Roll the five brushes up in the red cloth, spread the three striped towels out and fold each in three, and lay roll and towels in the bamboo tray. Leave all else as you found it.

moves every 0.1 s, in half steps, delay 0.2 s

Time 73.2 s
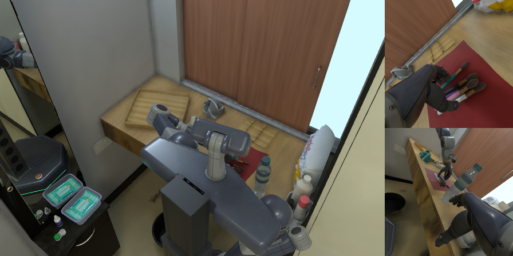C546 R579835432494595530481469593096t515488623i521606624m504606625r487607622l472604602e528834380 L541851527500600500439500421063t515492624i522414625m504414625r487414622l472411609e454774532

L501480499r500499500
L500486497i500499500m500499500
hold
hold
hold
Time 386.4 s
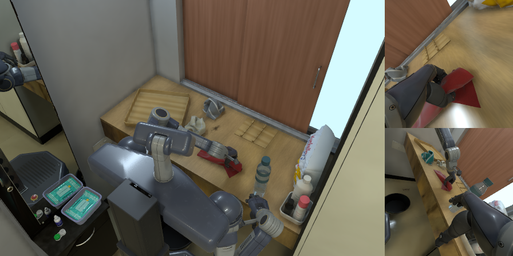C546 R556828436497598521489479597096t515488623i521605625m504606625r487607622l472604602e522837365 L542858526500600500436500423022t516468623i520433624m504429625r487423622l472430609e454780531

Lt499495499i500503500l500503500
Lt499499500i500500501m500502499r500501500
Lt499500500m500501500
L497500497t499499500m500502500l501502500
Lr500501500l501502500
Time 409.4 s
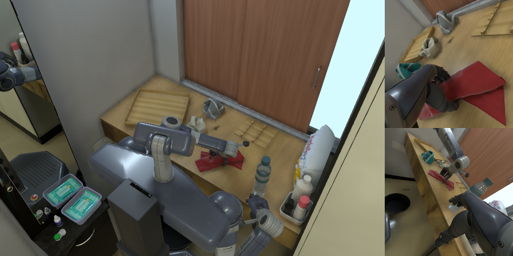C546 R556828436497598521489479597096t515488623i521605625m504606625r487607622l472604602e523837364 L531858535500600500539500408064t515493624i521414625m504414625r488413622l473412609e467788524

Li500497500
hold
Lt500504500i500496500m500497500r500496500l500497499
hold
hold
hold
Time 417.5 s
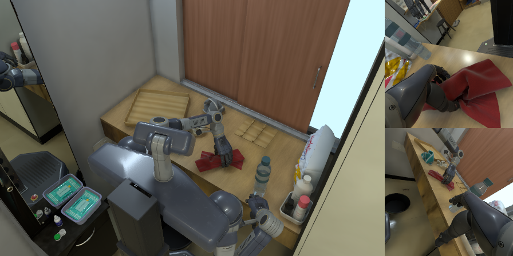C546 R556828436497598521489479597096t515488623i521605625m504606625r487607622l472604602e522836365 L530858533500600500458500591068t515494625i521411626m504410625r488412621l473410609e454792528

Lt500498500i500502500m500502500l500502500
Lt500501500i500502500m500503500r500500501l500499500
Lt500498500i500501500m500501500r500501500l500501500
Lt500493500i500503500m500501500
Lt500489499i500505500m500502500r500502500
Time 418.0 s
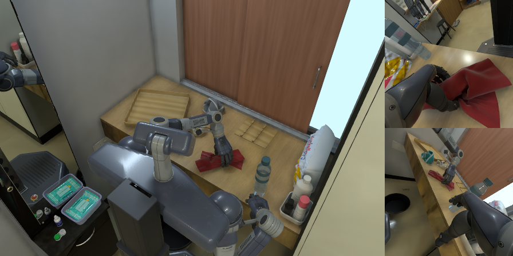C546 R556828436497598521489479597096t515488623i521605625m504606625r487607622l472604602e522836365 L530858533500600500458500591065t515492625i521412626m504412625r488415622l473413609e454792528

Lt501490499m500503500r500502500l500501500
Lt500492499i500505500m500505500r500505500l500504500
Li500505500m500506500r500506500l500506500
Lt500498500r500506500l500506500
hold
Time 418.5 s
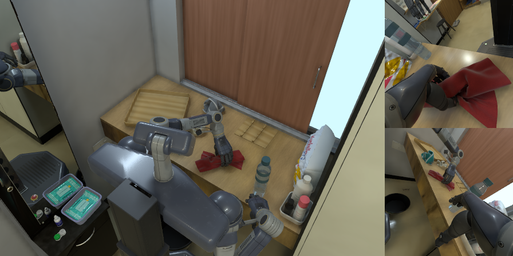C546 R556828436497598521489479597096t515488623i521605625m504606625r487607622l472604602e522836365 L530858533500600500458500591048t515481624i521419626m504417625r488418622l473417609e454792528

Lt500503500i500500499r500501500l500499500
Lt500505500i500499500r500498500l500497500
Lt500506500i500498500r500497500l500496500
hold
hold
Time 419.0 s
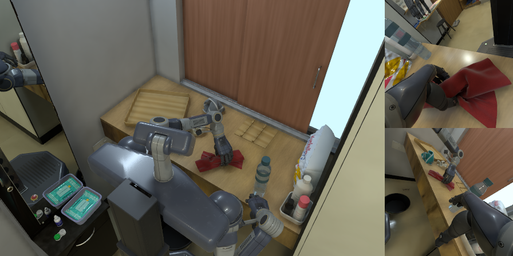C546 R556828436497598521489479597096t515488623i521605625m504606625r487607622l472604602e522836365 L530858533500600500458500591048t515483624i521421625m504420625r488421622l473419609e454792528

Lt500496500i500502500r500506500l500506500
Lt500491500i500504500m500502500
Lt501487499i500506500m500503500
Lt501488498i500506499m500504499r500503500l500503500
Lt500492499i500505499m500504499r500504500l500503500
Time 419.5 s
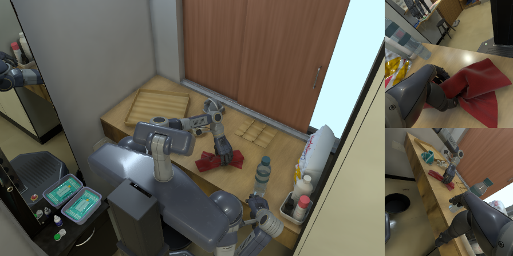C546 R556828436497598521489479597096t515488623i521605625m504606625r487607622l472604602e522836365 L530858533500600500458500591047t515483624i521422626m504420625r488424622l473422609e454792528

Lt500497500m500503500r500505500l500504500
L499500499500494500500t499501500i500501500l500504500
L497500497500482500500t500501500r500503500
L496498498500474500500t500501500m500501500r500503500l500502500
L496498498501472499500t500501500
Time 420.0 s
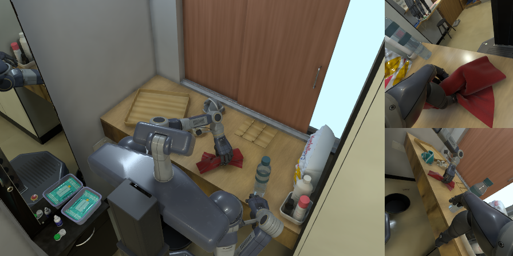C546 R556828436497598521489479597096t515488623i521605625m504606625r487607622l472604602e522836365 L530858533500600500456500590033t516475624i521427625m504425625r488429622l473427609e454792528

L496498498500472497500
L496498498499472499500t500501500e467502505
L496498498500472500500
L496498498500474500500
L496500498500474500500i500499500
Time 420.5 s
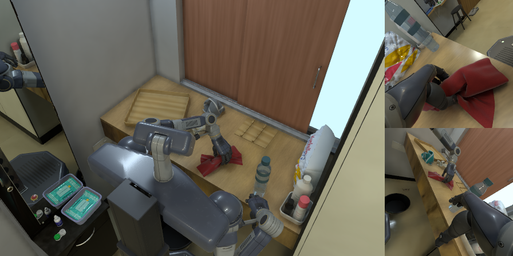C546 R556828436497598521489479597096t515488623i521605625m504606625r487607622l472604602e523837364 L529858533500600500432500574036t515477624i521427625m504426625r488431622l473429609e442794529

L496500498500472500500
L497498497500472500500t500501500
L496498498500472500500
L496498498501472499500e473496500
L497498497500474497500
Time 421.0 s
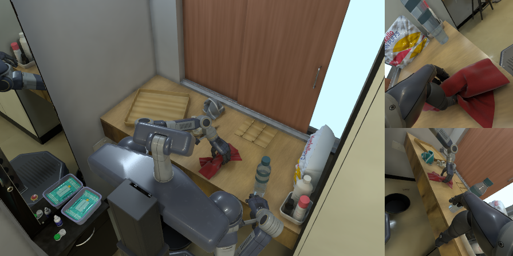C546 R556828436497598521489479597096t515488623i521605625m504606625r487607622l472604602e523837364 L528858533500600500417500556037t515478624i521426625m504426625r488431622l473429609e436795529

L496498498499474499500
L496500498500472500500
L496500498500472500500e484486503
L496498498500472500500
L497498497500474500500
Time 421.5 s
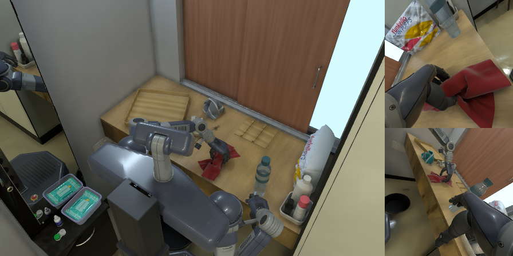C546 R556828436497598521489479597096t515488623i521605625m504606625r487607622l472604602e522836365 L528858533500600500404500529038t515479624i521426625m504426625r488431622l473429609e428793529

L497498497500474500500
L496498498500472500500
L496500498500472500500
L497500497500478500500
L499498499e503492503
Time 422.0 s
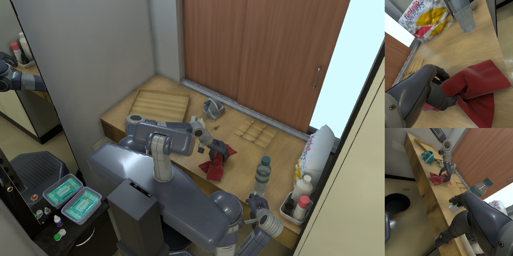C546 R556828436497598521489479597096t515488623i521605625m504606625r487607622l472604602e522836365 L527857533500600500400500506038t515479624i521426625m504426625r488431622l473429609e425790530

Le503492503
hold
hold
hold
L499498499501488499500
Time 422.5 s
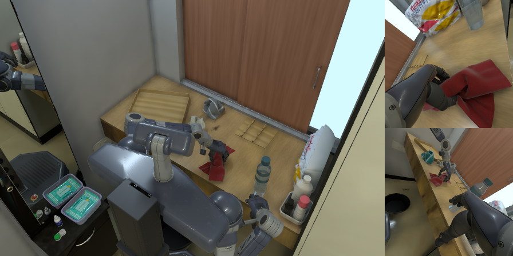C546 R556828436497598521489479597096t515488623i521605625m504606625r487607622l472604602e523837365 L527858533500600500400500496038t515479624i521426625m504426625r488432622l473429609e425788531

L497498497500476500500
L496500498500472500500
L496500498500472500500
L497500497500472500500
L497498497501472501500
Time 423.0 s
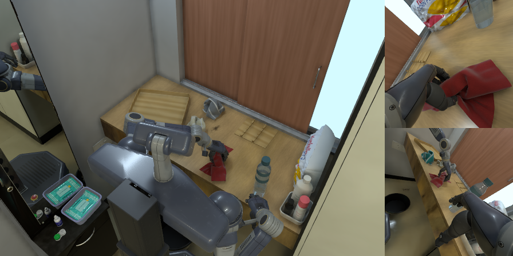C546 R556828436497598521489479597096t515488623i521605625m504606625r487607622l472604602e522837365 L526858533500600500402500482038t515479624i521426625m504426625r488432622l473429609e425788531

L497498497500472500500e504514496
L497498497500472500500
L496498498500474500500
L497498500500474500500
L496500498500472500500
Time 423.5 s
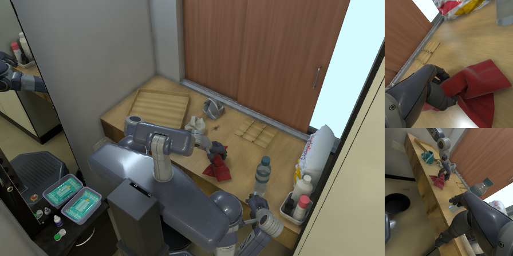C546 R556828436497598521489479597096t515488623i521605625m504606625r487607622l472604602e522836365 L526858532500600500411500454038t515479624i521426625m504426625r488432622l473429609e425793529

L497500497500472500500
L497498497500472500500e516514497
L496498498501472501500
L499500499501474501500
L499500499500474500500
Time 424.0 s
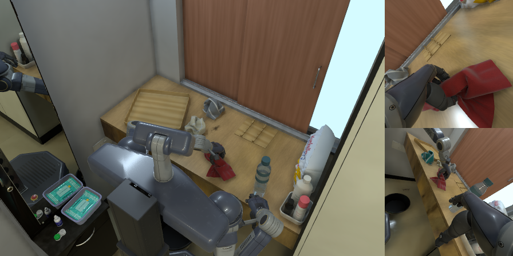C546 R556828436497598521489479597096t515488623i521605625m504606625r487607622l472604602e522837365 L525857532500600500426500432038t515479624i521426625m504426625r488432622l473429609e428798527

L496498498500472500500
L496498498500474500500
L499500499501484499500
L499500499
hold
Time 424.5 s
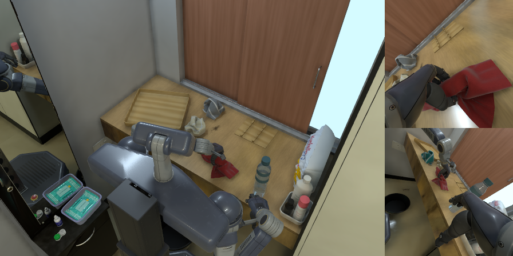C546 R556828436497598521489479597096t515488623i521605625m504606625r487607622l472604602e522837365 L525857532501600500445500416038t515479624i521426625m504426625r488432622l473429609e432802526

hold
hold
hold
hold
hold
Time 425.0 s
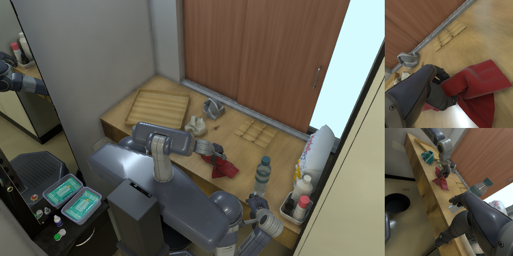C546 R556828436497598521489479597096t515488623i521605625m504606625r487607622l472604602e522837365 L525858532501600500446500416038t515479624i521426625m504426625r488432622l473429609e432802526

L499498499
L499496499t500501500i500499500m500499500r500498500l500498500
Lt500507501i500494501m500494501r500490500l500491501e504492504
Lt500511501i500491501m500491501r500489500l500487500
Li500492500m500492500r500489500l500490500
Lr500492499l500493499
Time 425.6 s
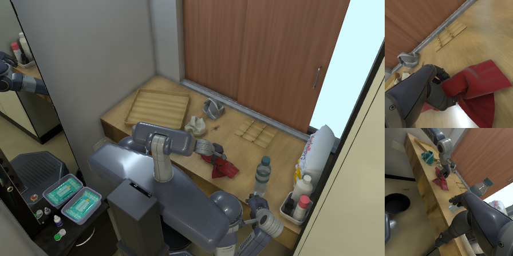C546 R556828436497598521489479597096t515488623i521605625m504606625r487607622l472604602e523837364 L524857532501600500446501416045t515482624i521423626m504423626r488426622l473423610e432801526

hold
hold
hold
Lt500503500i500497500m500497500r500497500l500497500
Lt500504500i500496500m500496500
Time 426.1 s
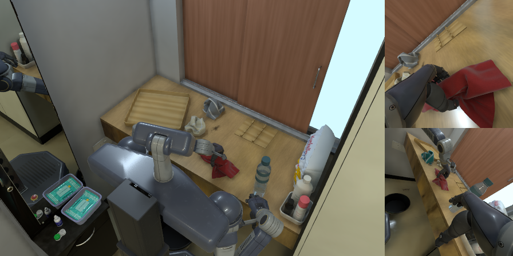C546 R556828436497598521489479597096t515488623i521605625m504606625r487607622l472604602e523837364 L525857532501600500446500416058t515490625i521417625m504417625r487416621l473414609e432801526

Li500497500
hold
Lt500504500i500496500m500496500r500496500l500497499
hold
Li500497500
hold
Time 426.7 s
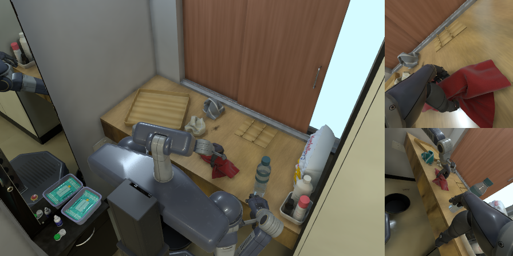C546 R556828436497598521489479597096t515488623i521605625m504606625r487607622l472604602e523837364 L525857532501600500446500416069t515495625i521411625m504411625r487411621l472409609e432801526

Lt500504500i500497500m500497500r500496500l500497499
hold
hold
hold
Lt500503500i500496500m500496500r500497500l500497499
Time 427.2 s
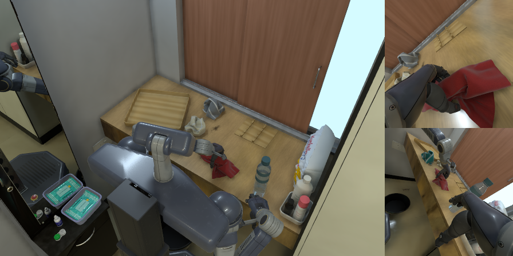C546 R556828436497598521489479597096t515488623i521605625m504606625r487607622l472604602e523837364 L525857532501600500446500416078t515500625i521407625m504407625r487406621l472405607e432801526

hold
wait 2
L499496499t500505500i500495500m500495500r500495500l499495498
L499480499i500496500
L499462499i500496500
L499448499504502499500r500498500l500498499
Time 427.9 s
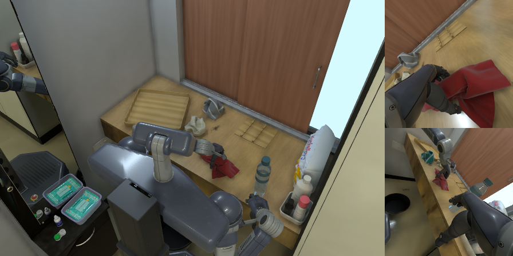C546 R556828436497598521489479597096t515488623i521605625m504606625r487607622l472604602e523837364 L525857532501600500446500416087t515504625i521402625m504402625r487402621l472403606e432801526

L496442496510504493500e492476510
L487456485516504491500
L477474475519504488500
L475482469521504484500
L475484469521502484500
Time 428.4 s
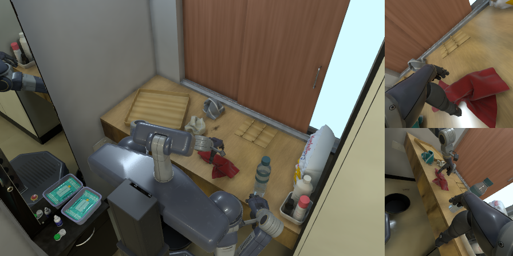C546 R556828436497598521489479597096t515488623i521605625m504606625r487607622l472604602e523837364 L523844531506599509444511418095t515508624i521398625m504399625r487398621l472398604e428798528

L476484468520502487500
L479486471519504488500e481506493
L487490482512502492500
hold
L499500499500500500500
